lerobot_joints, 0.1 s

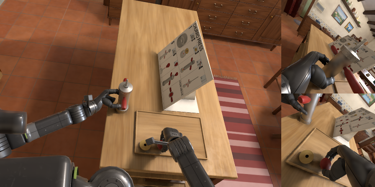R joints 109 123 -129 127 47 -46 36, 259 -486 39, 0 0 -100, 97 -26 0, 34, tips 15 21 124, 23 71 125, 5 69 125, -10 40 62, -21 39 55. L joints 43 -12 -69 55 -5 -6 123, 475 -322 65, -8 -97 -23, -100 8 0, 43, tips 15 -17 124, 23 -74 126, 5 -75 125, -10 -43 56, -22 -42 51. Torso joints 339. Base. Camera -114 -191 888, 59 -21 -78, -12 -98 17
{"right_j1.pos": 109.4, "right_j2.pos": 122.6, "right_j3.pos": -129.2, "right_j4.pos": 127.4, "right_j5.pos": 46.5, "right_j6.pos": -45.9, "right_j7.pos": 35.9, "right_grip.pos": 35, "right_thumb_x.pos": 14.9, "right_thumb_y.pos": 21.1, "right_thumb_z.pos": 124.3, "right_index_x.pos": 22.9, "right_index_y.pos": 70.7, "right_index_z.pos": 125.3, "right_middle_x.pos": 5.1, "right_middle_y.pos": 68.5, "right_middle_z.pos": 125.0, "right_ring_x.pos": -9.7, "right_ring_y.pos": 40.3, "right_ring_z.pos": 61.5, "right_little_x.pos": -20.7, "right_little_y.pos": 39.4, "right_little_z.pos": 55.5, "left_j1.pos": 43.2, "left_j2.pos": -11.8, "left_j3.pos": -69.5, "left_j4.pos": 55.3, "left_j5.pos": -5.2, "left_j6.pos": -6.0, "left_j7.pos": 123.3, "left_grip.pos": 45, "left_thumb_x.pos": 14.5, "left_thumb_y.pos": -16.7, "left_thumb_z.pos": 124.1, "left_index_x.pos": 23.3, "left_index_y.pos": -74.3, "left_index_z.pos": 125.9, "left_middle_x.pos": 5.4, "left_middle_y.pos": -74.8, "left_middle_z.pos": 125.5, "left_ring_x.pos": -10.1, "left_ring_y.pos": -42.8, "left_ring_z.pos": 55.6, "left_little_x.pos": -21.8, "left_little_y.pos": -41.8, "left_little_z.pos": 50.9, "t1.pos": 339.2, "forward.pos": 0.0, "left.pos": 0.0, "turn_left.pos": 0.0}

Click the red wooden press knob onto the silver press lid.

{"right_j1.pos": 108.1, "right_j2.pos": 122.6, "right_j3.pos": -124.5, "right_j4.pos": 129.2, "right_j5.pos": 49.2, "right_j6.pos": -49.2, "right_j7.pos": 35.9, "right_grip.pos": 20, "right_thumb_x.pos": 19.4, "right_thumb_y.pos": 61.5, "right_thumb_z.pos": 107.7, "right_index_x.pos": 20.7, "right_index_y.pos": 47.5, "right_index_z.pos": 117.8, "right_middle_x.pos": 5.7, "right_middle_y.pos": 48.5, "right_middle_z.pos": 116.5, "right_ring_x.pos": -9.8, "right_ring_y.pos": 40.4, "right_ring_z.pos": 59.8, "right_little_x.pos": -20.4, "right_little_y.pos": 39.8, "right_little_z.pos": 54.1, "left_j1.pos": 43.3, "left_j2.pos": -11.8, "left_j3.pos": -69.6, "left_j4.pos": 55.4, "left_j5.pos": -5.0, "left_j6.pos": -6.1, "left_j7.pos": 123.3, "left_grip.pos": 29, "left_thumb_x.pos": 19.9, "left_thumb_y.pos": -62.7, "left_thumb_z.pos": 106.1, "left_index_x.pos": 21.1, "left_index_y.pos": -50.1, "left_index_z.pos": 119.0, "left_middle_x.pos": 5.5, "left_middle_y.pos": -51.9, "left_middle_z.pos": 116.5, "left_ring_x.pos": -10.5, "left_ring_y.pos": -42.3, "left_ring_z.pos": 56.0, "left_little_x.pos": -21.0, "left_little_y.pos": -40.9, "left_little_z.pos": 51.7, "t1.pos": 339.2, "forward.pos": 0.0, "left.pos": 0.0, "turn_left.pos": 0.0}
